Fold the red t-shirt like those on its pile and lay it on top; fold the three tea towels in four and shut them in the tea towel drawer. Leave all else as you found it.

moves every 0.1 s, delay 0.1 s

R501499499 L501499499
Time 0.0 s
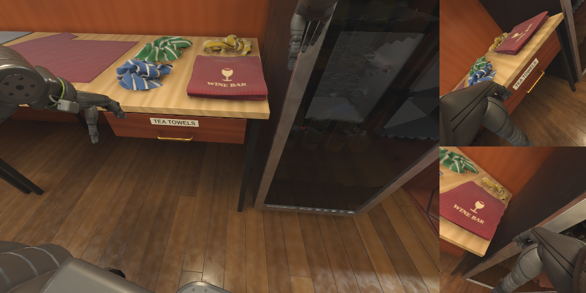C546 R538542355500600500531500595080t513490603i518589604m503590605r489590602l476588586e572503268 L428581343500600500468500405081t513510603i518411604m503410605r489410602l476412586e375565267 E518546

E510498
E534492
E568483
L500499499 E600475
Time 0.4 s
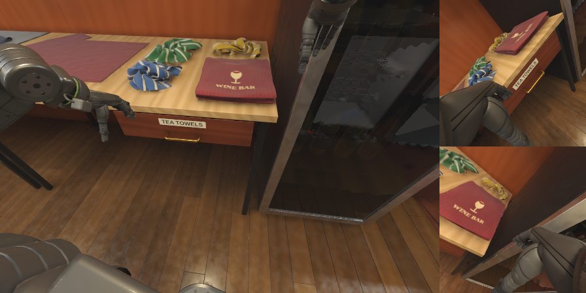C545 R547543351500600500539500592080t513490603i518589604m503590605r489590602l476588586e574503262 L437582348500600500461500408081t513510603i518411604m503410605r489410602l476412586e378565277 E523545

E622470
E628469
E616472
E590479
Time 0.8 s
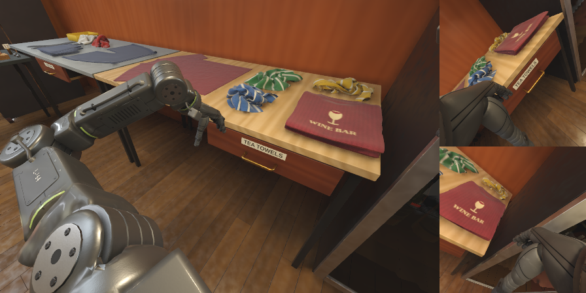C538 R599545312500600500578500562080t513490603i518589604m503590605r489590602l476588586e579505221 L501584362500600500421500438081t513510603i518411604m503410605r489410602l476412586e415567329 E552538

E554487
hold
hold
hold
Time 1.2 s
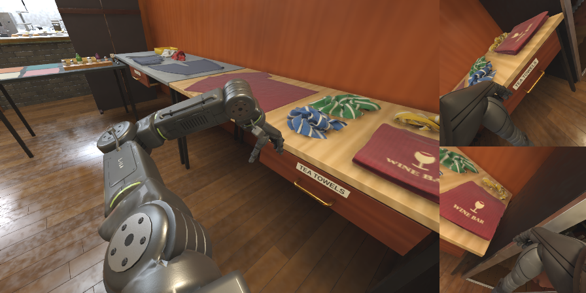C535 R616546285500600500591500541080t513490603i518589604m503590605r489590602l476588586e575506202 L532585358500600500409500459081t513510603i518411604m503410605r489410602l476412586e441568346 E566534

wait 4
R499497499 L499496499
R499493499e500493501 L499492499e500493500
R499487499e500487501 L500486499e500487500
R499480498e501480500 L500481498e500480500
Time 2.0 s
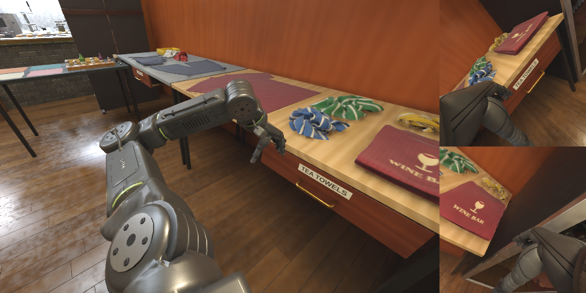C535 R616546285500600500591500541080t513490603i518589604m503590605r489590602l476588586e574506201 L533585357500600500409500460081t513510603i518411604m503410605r489410602l476412586e442568346 E566534

R499475498e501476500 L500475498e500475500
R499470498e500473501 L499470499e501471500
R500465499e499472502 L499465499e502470501
R500466499e499472502 L499466499e502470501
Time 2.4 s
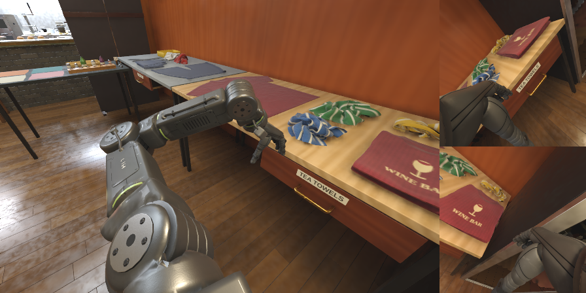C535 R616546284500600500591500541080t513490603i518589604m503590605r489590602l476588586e574506201 L533585357500600500409500460081t513510603i518411604m503410605r489410602l476412586e442568346 E566534

R500469499e500472502 L500468499e501471501
R499470499e500472501 L500469499e501471501
R499470498e500472501 L500469499e501471501
R499471498e500472501 L500471499e500472500
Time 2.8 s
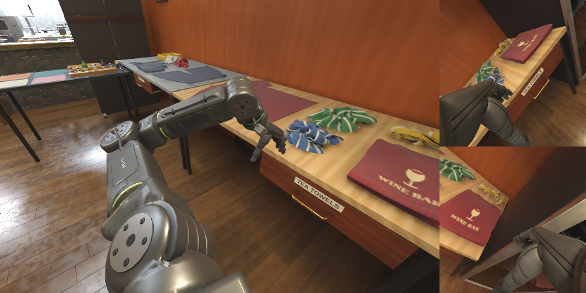C535 R616545285500600500591500541080t513490603i518589604m503590605r489590602l476588586e574506201 L533583357500600500409500460081t513510603i518411604m503410605r489410602l476412586e442568346 E566534

R499471498e500472501 L499471498e500472500
R500472499e500472501 L499472498e500472500
R500471499e500472501 L499471499e500471500
R499472499e501472501 L500471499e500471500
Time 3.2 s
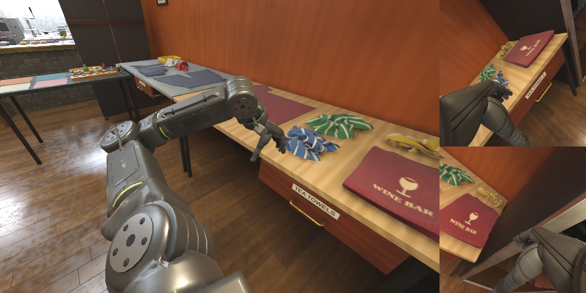C535 R616544284500600500591500541080t513490603i518589604m503590605r489590602l476588586e574506201 L533583357500600500409500460081t513510603i518411604m503410605r489410602l476412586e442568346 E566534

R499471498e501472501 L500470499e500470500
R499470498e500472501 L500470499e501471500
R500471498e500473501 L499471498e500472500
R500472499e500473501 L499472498e500473500
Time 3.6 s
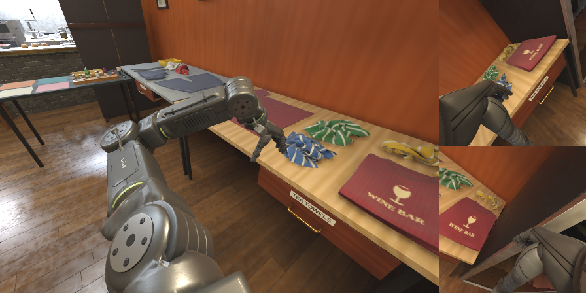C535 R616545284500600500591500541080t513490603i518589604m503590605r489590602l476588586e574506201 L533583357500600500409500460081t513510603i518411604m503410605r489410602l476412586e442568346 E566534

R499471499e500473501 L499471499e500472500
R499472499e500473501 L500472499e500472500
R499472498e500473501 L500472499e500472500
R499472498e500473501 L500472498e501472500
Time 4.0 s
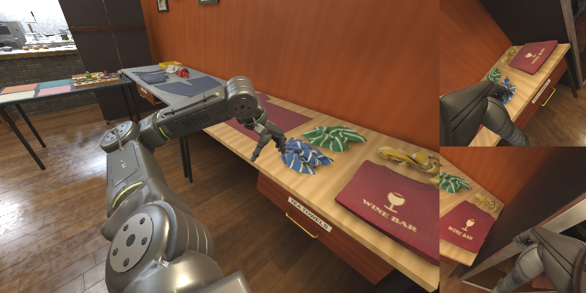C535 R616544285500600500591500541080t513490603i518589604m503590605r489590602l476588586e574506201 L533583357500600500409500460081t513510603i518411604m503410605r489410602l476412586e442568346 E566534

R500472498e500473501 L500471498e501472500
R500472498e501473501 L499472498e500472500
R499472498e501473501 L499471499e500472500
R499472499e501473501 L499471499e500472500
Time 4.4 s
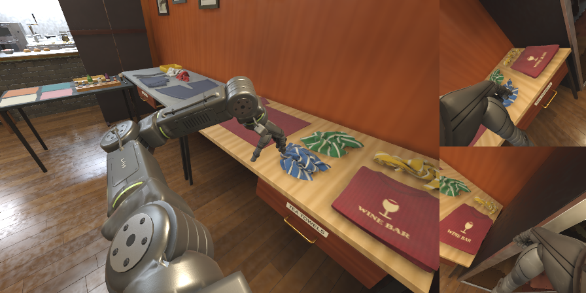C535 R616544284500600500591500541080t513490603i518589604m503590605r489590602l476588586e574506201 L533583357500600500409500460081t513510603i518411604m503410605r489410602l476412586e442568346 E566534

R499474499e501472501 L499473499e500472500
R499477499e501473501 L500477499e498473499
R499483498e501479501 L500483498e498478499
R500489498e501487501 L499490498
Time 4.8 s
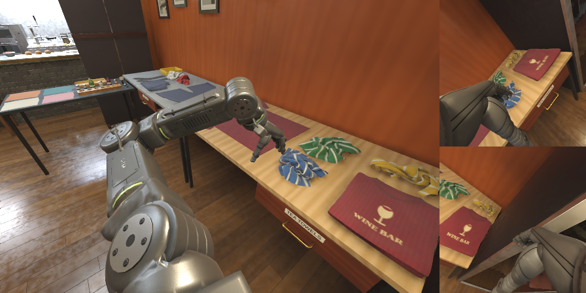C535 R616545285500600500591500541080t513490603i518589604m503590605r489590602l476588586e574506201 L533584357500600500409500460081t513510603i518411604m503410605r489410602l476412586e442568346 E566534

hold
hold
L500498499
hold
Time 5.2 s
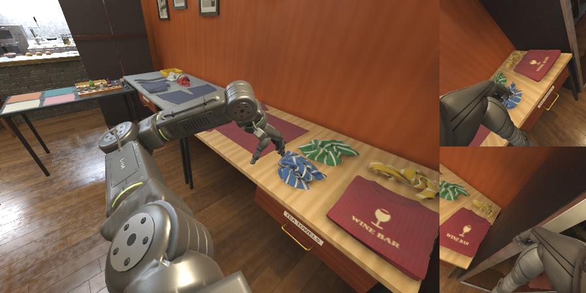C535 R616547284500600500591500541080t513490603i518589604m503590605r489590602l476588586e574507201 L533586357500600500409500460081t513510603i518411604m503410605r489410602l476412586e441569346 E566534

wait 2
E491504
R499499498 E469513
E438527
E405541
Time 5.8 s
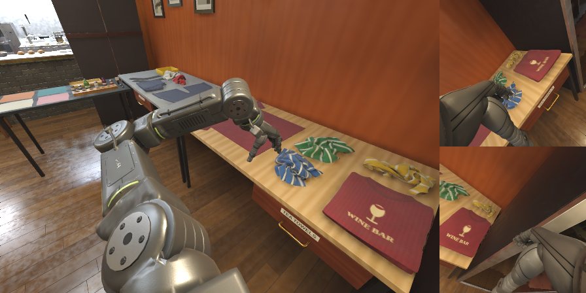C536 R614546289500600500590500544080t513490603i518589604m503590605r489590602l476588586e576506204 L528585359500600500410500456081t513510603i518411604m503410605r489410602l476412586e437568344 E564535

E378553
E361561
E355563
E362560
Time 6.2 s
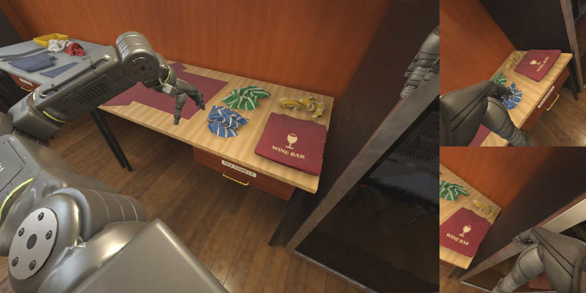C547 R575542336500600500560500580080t513490603i518589604m503590605r489590602l476588586e579502243 L467581359500600500440500420081t513510603i518411604m503410605r489410602l476412586e393564305 E537547

E380552
E409540
E444524
hold
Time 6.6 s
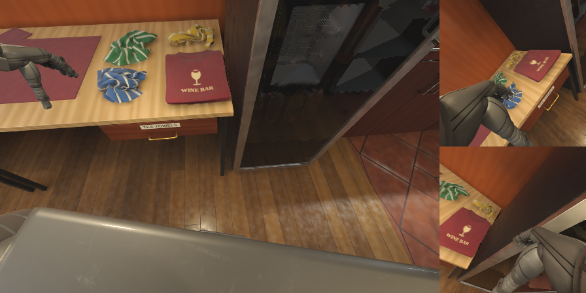C561 R510538362500600500510500600080t513490603i518589604m503590605r489590602l476588586e562498285 L406577327500600500490500401081t513510603i518411604m503410605r489410602l476412586e370560241 E506561

hold
hold
hold
hold
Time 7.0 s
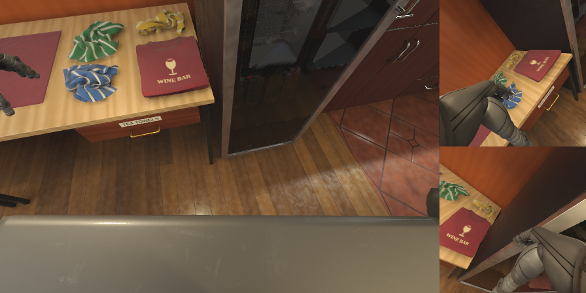C563 R497538363500600500500500600080t513490603i518589604m503590605r489590602l476588586e557498292 L397577318500600500499500400081t513510603i518411604m503410605r489410602l476412586e370560230 E500563

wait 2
B500502500
B501506501
B501510502
B502514502
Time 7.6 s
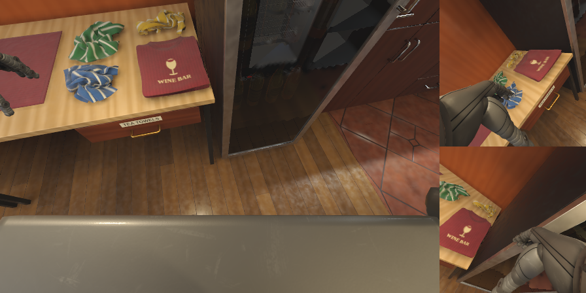C563 R497538363500600500500500600080t513490603i518589604m503590605r489590602l476588586e556498292 L397576318500600500499500400081t513510603i518411604m503410605r489410602l476412586e370560230 E500563

B502519503
B503523504
B503527504
B504531504
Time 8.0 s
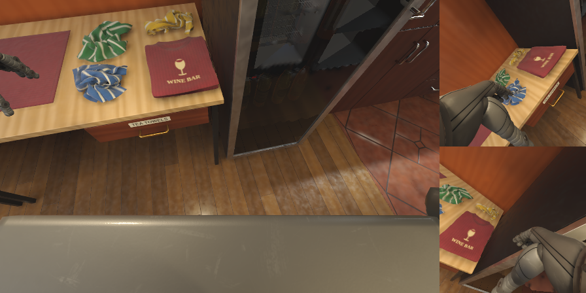C563 R497538363500600500500500600080t513490603i518589604m503590605r489590602l476588586e558498291 L397576318500600500499500400081t513510603i518411604m503410605r489410602l476412586e371560230 E500563

B504535505
B504539506
B504542507
B505545507
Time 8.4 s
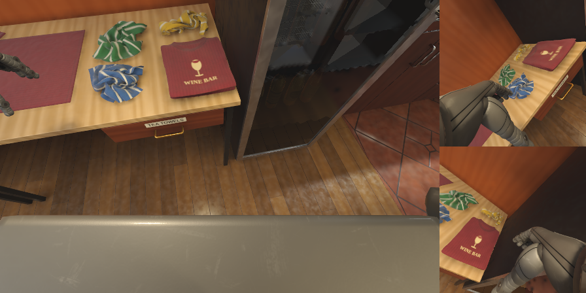C563 R497538363500600500500500600080t513490603i518589604m503590605r489590602l476588586e559498291 L397576318500600500499500400081t513510603i518411604m503410605r489410602l476412586e372560230 E500563

B506548507
B506551508
B506554508
B506556508
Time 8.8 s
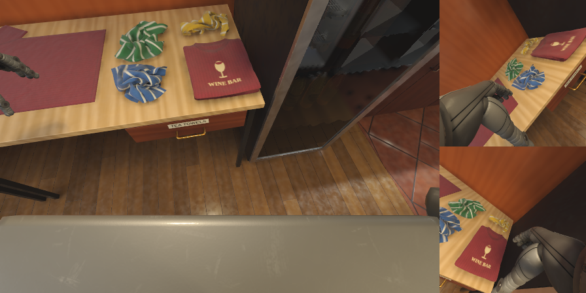C563 R497538363500600500500500600080t513490603i518589604m503590605r489590602l476588586e559498291 L397576318500600500499500400081t513510603i518411604m503410605r489410602l476412586e373560230 E500563

B506558509
B506560510
B507562509
B507563509
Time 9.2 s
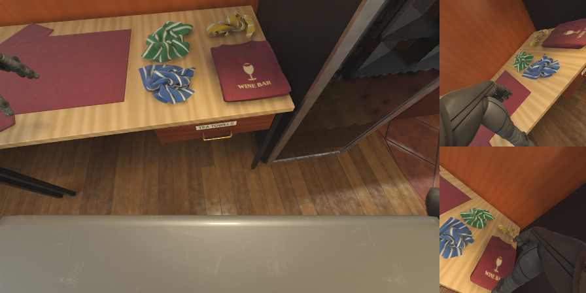C563 R497538363500600500500500600080t513490603i518589604m503590605r489590602l476588586e560498291 L397576318500600500499500400081t513510603i518411604m503410605r489410602l476412586e373560230 E500563

B507564510
B507565510
B508565510
B507565510
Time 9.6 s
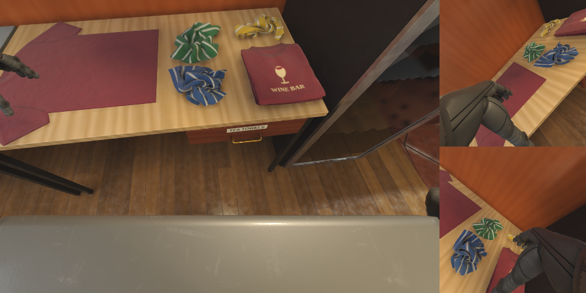C563 R497538363500600500500500600080t513490603i518589604m503590605r489590602l476588586e561498291 L397577318500600500499500400081t513510603i518411604m503410605r489410602l476412586e374560230 E500563

B507565510
B507565510
B507564510
B507563510
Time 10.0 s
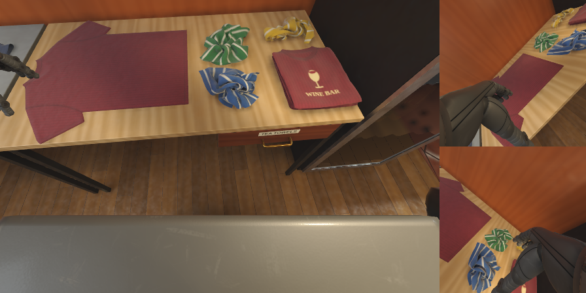C563 R497538363500600500500500600080t513490603i518589604m503590605r489590602l476588586e561498291 L397577318500600500499500400081t513510603i518411604m503410605r489410602l476412586e374560230 E500563

B507562509
B507560509
B506558509
B506556509
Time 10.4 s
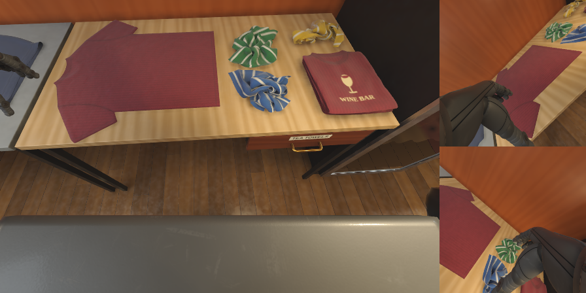C563 R498538363500600500500500600080t513490603i518589604m503590605r489590602l476588586e561498291 L397577318500600500499500400081t513510603i518411604m503410605r489410602l476412586e374560230 E500563

B506554508
B506551507
B505548507
B505545507
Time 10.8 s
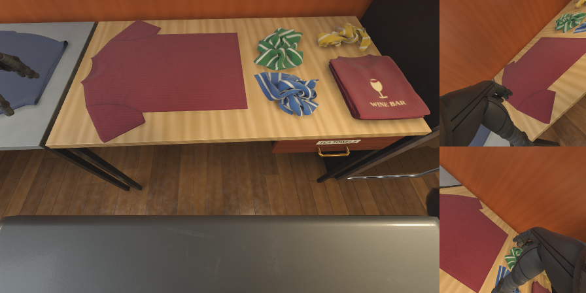C563 R498538363500600500500500600080t513490603i518589604m503590605r489590602l476588586e560498291 L397577318500600500499500400081t513510603i518411604m503410605r489410602l476412586e373560230 E500563

B505541507
B504538506
B504534505
B504530504
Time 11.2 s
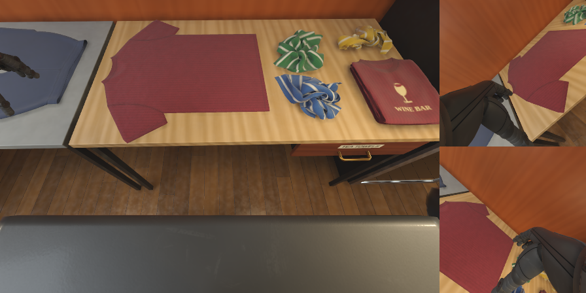C563 R498538363500600500500500600080t513490603i518589604m503590605r489590602l476588586e559498291 L397577318500600500499500400081t513510603i518411604m503410605r489410602l476412586e372560230 E500563

B503526504
B502523504
B502519503
B502514502
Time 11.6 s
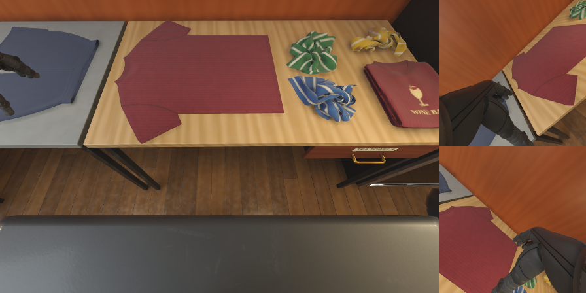C563 R498538363500600500500500600080t513490603i518589604m503590605r489590602l476588586e559498291 L397577318500600500499500400081t513510603i518411604m503410605r489410602l476412586e372559230 E500563

B501509501
B501505501
hold
hold
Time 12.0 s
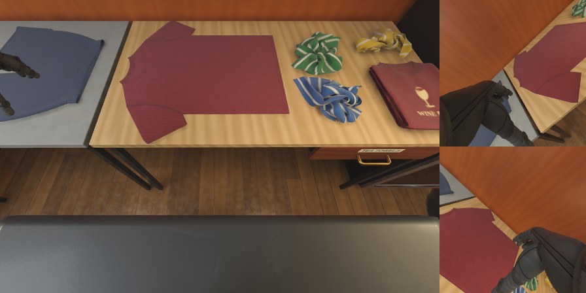C563 R498538363500600500500500600080t513490603i518589604m503590605r489590602l476588586e558498291 L398577318500600500499500400081t513510603i518411604m503410605r489410602l476412586e371560230 E500563

hold
hold
hold
E500494
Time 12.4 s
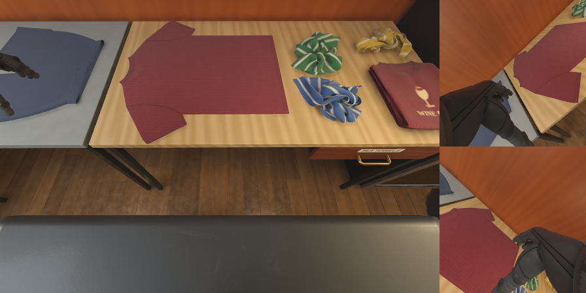C563 R497538363500600500500500600080t513490603i518589604m503590605r489590602l476588586e557498292 L397576318500600500499500400081t513510603i518411604m503410605r489410602l476412586e370560230 E500563

E500475
E500453
E500442
E500453
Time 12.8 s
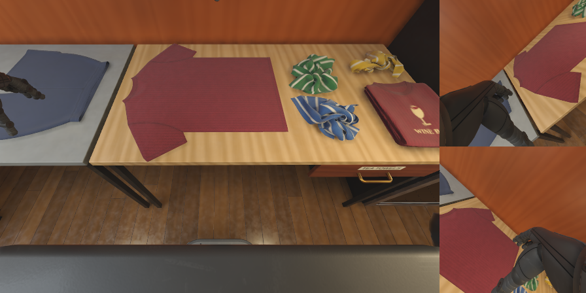C556 R497540362500600500500500600080t513490603i518589604m503590605r489590602l476588586e557500290 L397578317500600500500500400081t513510603i518411604m503410605r489410602l476412586e370561228 E500556

hold
hold
hold
hold
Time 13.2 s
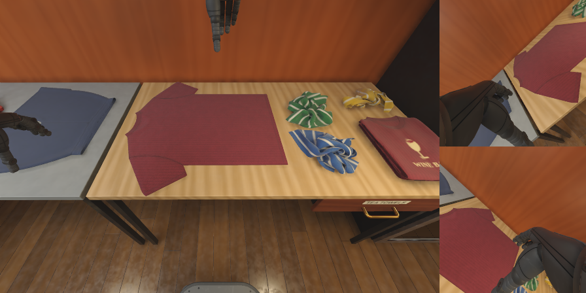C549 R497542361500600500500500600080t513490603i518589604m503590605r489590602l476588586e557502289 L397581315500600500500500400081t513510603i518411604m503410605r489410602l476412586e370564227 E500549

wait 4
L502501500
L502503501500500499500
L503507502500499499500e500503502
L504510504500499498500e500507504
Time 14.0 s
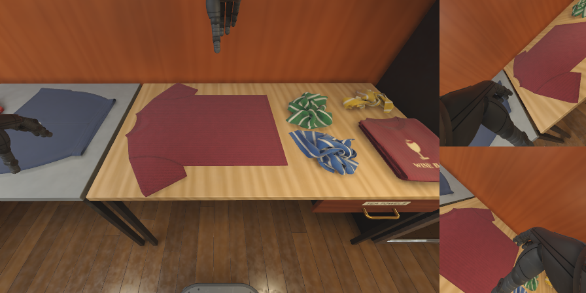C549 R497542361500600500500500600080t513490603i518589604m503590605r489590602l476588586e557502289 L397581316500600500500500400081t513510603i518411604m503410605r489410602l476412586e370564227 E500549

L505513506500498497500e500510505
L507516508500498497500e500511507
L508519509500498496500e501512509
L511522510500499496500e501513509
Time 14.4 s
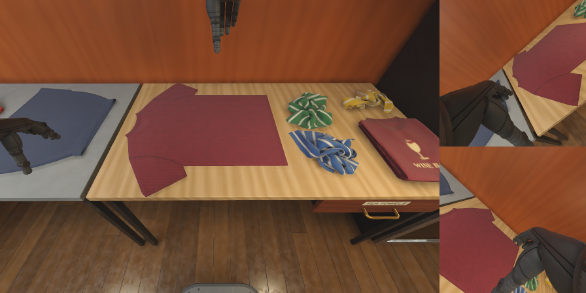C549 R497542361500600500500500600080t513490603i518589604m503590605r489590602l476588586e557502289 L399586318503600499502499400081t513510603i518411604m503410605r489410602l476412586e370566229 E500549

L514525512500499496500e501514511
L517527513500500496500e501514512
L520528514501500496500e502515515
L523529515501501496500e502514516
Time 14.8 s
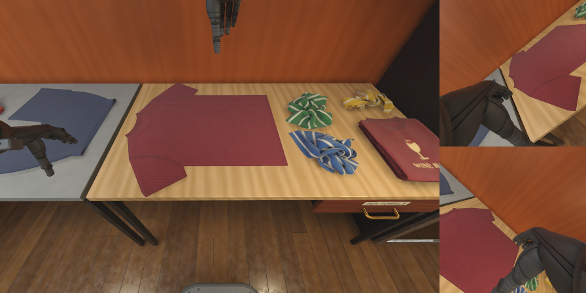C549 R497542361500600500500500600080t513490603i518589604m503590605r489590602l476588586e557502289 L403594322508600499502499400081t513510603i518411604m503410605r489410602l476412586e371571232 E500549

L526529515e503514520
L529529515500502497500e503512522
L531529514500503498500e503511522
L532529513500504498500e504510523
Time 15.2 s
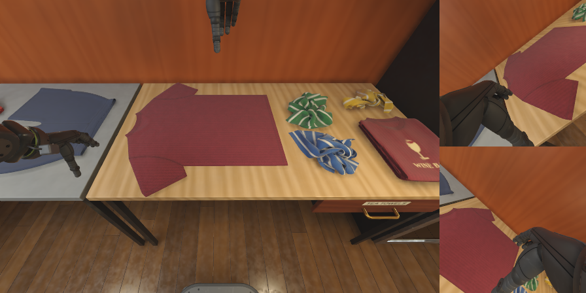C549 R497542361500600500500500600080t513490603i518589604m503590605r489590602l476588586e557502289 L411604327511599499501499400081t513510603i518411604m503410605r489410602l476412586e371575238 E500549

L533528512501505499500e504507523
L533527510501505500500e504506523
L532526509501506501500e504503524
L530524507501506502500e503499523
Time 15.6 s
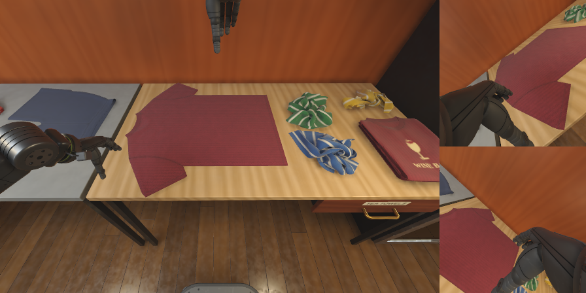C549 R497542361500600500500500600080t513490603i518589604m503590605r489590602l476588586e557502289 L421613331512599499496499400081t513510603i518411604m503410605r489410602l476412586e372577245 E500549

L528523505501506503500e503497522
L525522503501506503500e503495521
L521521501501506503500e503495518
L517519499501506504500e502493516
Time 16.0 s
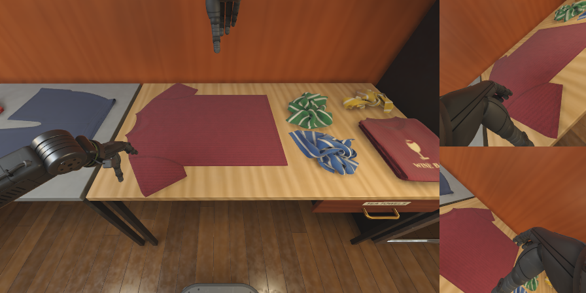C549 R497542361500600500500500600080t513490603i518589604m503590605r489590602l476588586e557502289 L429621334509600499490500401081t513510603i518411604m503410605r489410602l476412586e373577252 E500549

L514517498501505504500e502491515
L511515498501504504500e502491514
L509514497500504504500e502493512
L506512497500503503500e502493510
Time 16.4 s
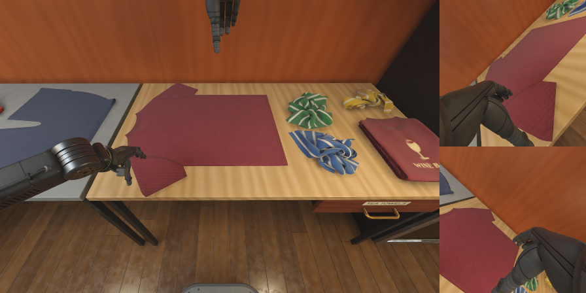C549 R497542361500600500500500600080t513490603i518589604m503590605r489590602l476588586e557502289 L433626334504600500484501401081t513510603i518411604m503410605r489410602l476412586e374574257 E500549

L504510497500503503500e501493508
L503507497e501494506
L502505498500502502500e501497505
L502503498e501498504
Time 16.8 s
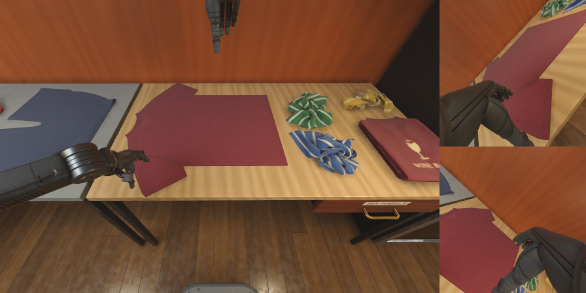C549 R497542361500600500500500600080t513490603i518589604m503590605r489590602l476588586e557502289 L434630333501600500481500402081t513510603i518411604m503410605r489410602l476412586e374572260 E500549

hold
hold
hold
hold
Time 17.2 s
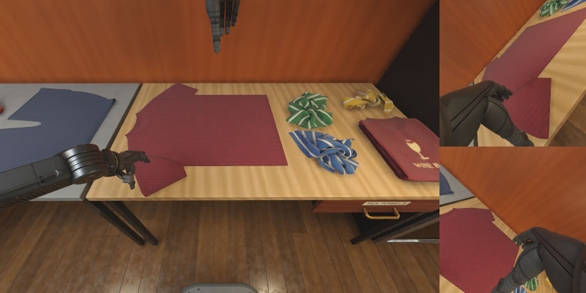C549 R497542361500600500500500600080t513490603i518589604m503590605r489590602l476588586e557502289 L434630333501600500480500402081t513510603i518411604m503410605r489410602l476412586e374571260 E500549

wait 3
L501498498
hold
hold
L501499499
hold
hold
R501500498500500501500
R497503497498501506500
R490508495494504515500
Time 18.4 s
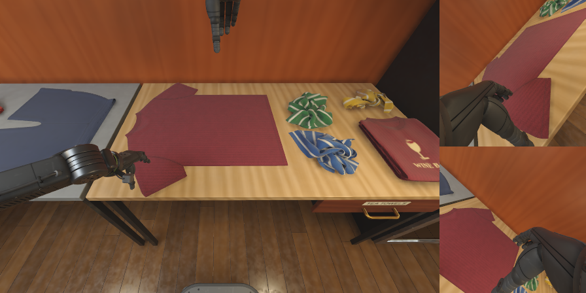C549 R497542361500600500500500600080t513490603i518589604m503590605r489590602l476588586e557502289 L434630333501600500480500402081t513510603i518411604m503410605r489410602l476412586e374571260 E500549

R479513492489507527500e511510509
R469515489482512541500e517515513
R462512485473519555500e524521515
R459504484463528567500e532529518
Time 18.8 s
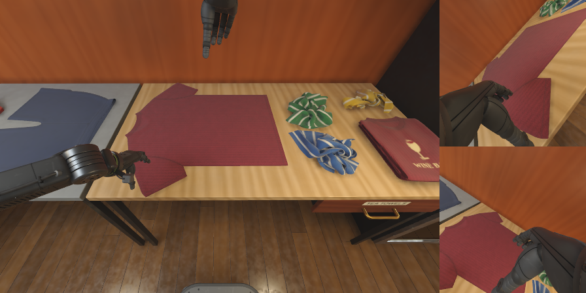C549 R491545359476597491505511599080t513490603i518589604m503590605r489590602l476588586e560504291 L434630333501600500480500402081t513510603i518411604m503410605r489410602l476412586e374571260 E500549

R462490488451536576500e538535518
R473476497438544583500e543542518
R493465513424551587500e546548516
R519463532411555590500e549553512
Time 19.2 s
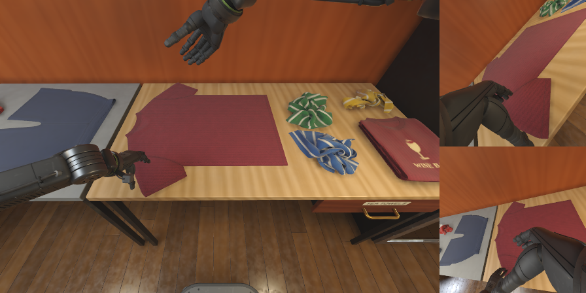C549 R475543354412541478509562578080t513490603i518589604m503590605r489590602l476588586e571514296 L434630333501600500480500402081t513510603i518411604m503410605r489410602l476412586e374571260 E500549

R549474549400557591500
R576496561393556591500
R598526564389555591500
R610559556389554591500
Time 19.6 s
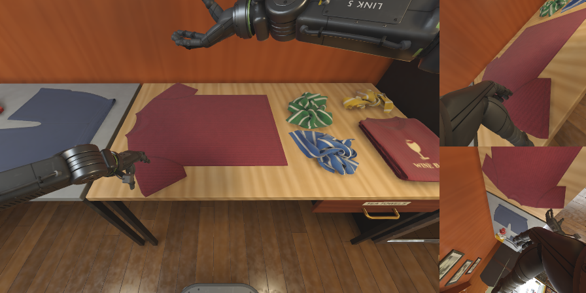C549 R485530369424455546449586500080t513490603i518589604m503590605r489590602l476588586e586530299 L434630333501600500480500402081t513510603i518411604m503410605r489410602l476412586e374571260 E500549

R615589540391555590500e545557482
R612615519396558585500e541553477
R604632496402560578500e536551475
R591639474410561566500e529549475
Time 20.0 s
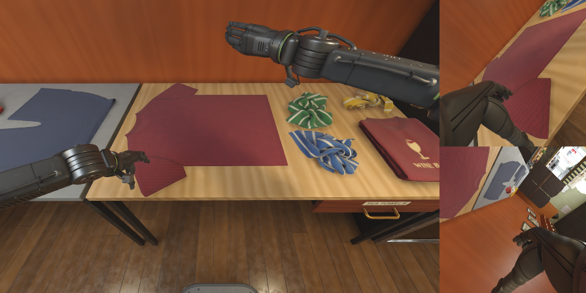C549 R522555387498518598401489500080t513490603i518589604m503590605r489590602l476588586e601547294 L434630333501600500480500402081t513510603i518411604m503410605r489410602l476412586e374571260 E500549

R576635459421558551500e522545477
R559620451433549535500e515538481
R544597452446539523500e510531485
R530572458459528514500e506524489
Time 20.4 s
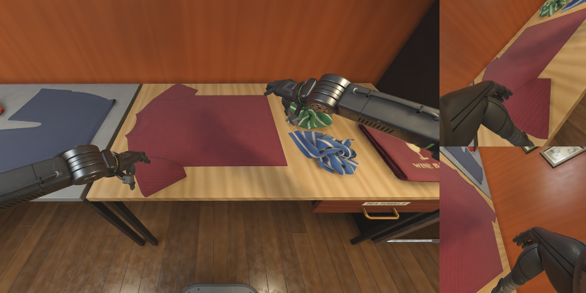C549 R548600376508592540444471578080t513490603i518589604m503590605r489590602l476588586e609563286 L434631333500600500480500402081t513510603i518411604m503410605r489410602l476412586e374571260 E500549

R519548469472519508500
R510527481
hold
R502504496497502500500
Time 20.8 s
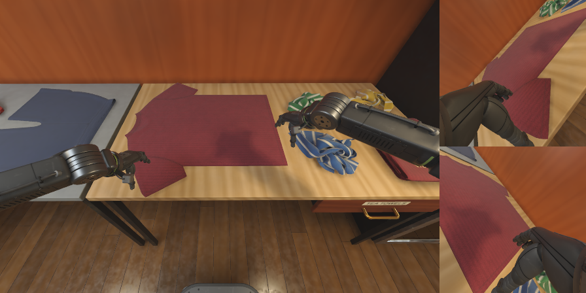C549 R555619364500600503469498595080t513490603i518589604m503590605r489590602l476588586e611569283 L434630333500600500480500402081t513510603i518411604m503410605r489410602l476412586e374571260 E500549

hold
hold
hold
hold
